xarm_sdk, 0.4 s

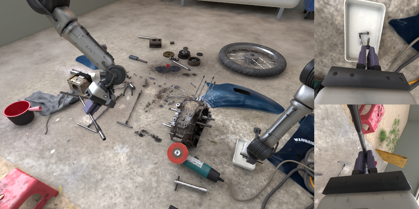R 234 -413 343, 62 -45 -64, 51 -39 76, 8. L 25 260 61, -42 8 -91, 19 98 0, 7. Base. Camera 626 -1 839, -69 -24 -68, -33 94 0
right.set_servo_cartesian([233.6, -413.3, 342.6, 130.1, -0.5, 53.1])
right.set_gripper_position(76)
left.set_servo_cartesian([25.2, 260.2, 61.2, -179.8, -25.1, 168.9])
left.set_gripper_position(66)
base.move(0.0, 0.0, 0.0)

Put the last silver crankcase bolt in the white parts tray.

right.set_servo_cartesian([233.4, -413.0, 343.1, 130.1, -0.4, 53.0])
right.set_gripper_position(0)
left.set_servo_cartesian([24.9, 260.9, 50.3, -179.8, -25.1, 169.0])
left.set_gripper_position(2)
base.move(0.0, -0.1, 0.0)
